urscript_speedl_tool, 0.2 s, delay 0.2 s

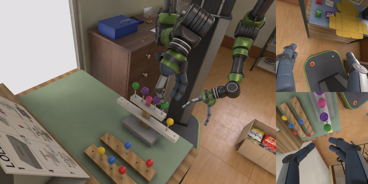R 142 390 445, 7 98 -19, 81 5 58, 36, tips 0 -27 145, 12 26 147, -12 26 147. L 403 750 721, -45 83 -32, -76 -16 63, 126, tips 0 75 145, 12 -74 147, -12 -74 147. Base. Camera 1455, 7 65 76, 99 -10 0

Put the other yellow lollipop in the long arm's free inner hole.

speedl(in_tool([0.072, -0.176, 0.140, 0.22, 0.14, -0.11]), a=5) # right
rq_move(183) # right
set_thumb([0.000, 0.000, 0.000]) # right
set_index([0.000, 0.000, 0.000]) # right
set_middle([0.000, 0.000, 0.000]) # right
speedl(in_tool([0.000, 0.000, 0.000, 0.00, 0.00, 0.00]), a=5) # left
rq_move(0) # left
set_thumb([0.000, 0.000, 0.000]) # left
set_index([0.000, 0.000, 0.000]) # left
set_middle([0.000, 0.000, 0.000]) # left
set_base([0.000, 0.000, 0.00])
